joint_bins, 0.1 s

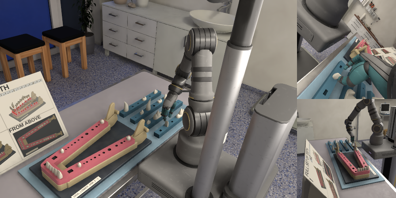R joints 37 17 -10 125 29 71 -155, 271 -128 890, 0 1 -100, 0 100 1, 14, tips 12 21 104, 13 58 105, 5 36 62. Torso joints 536. Base. Camera -247 708 1608, 51 -67 -54, -77 -64 7

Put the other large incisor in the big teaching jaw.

128 128 128 128 128 128 128 43 128 128 128 128 128 128 128 128 128 128 128 128 128
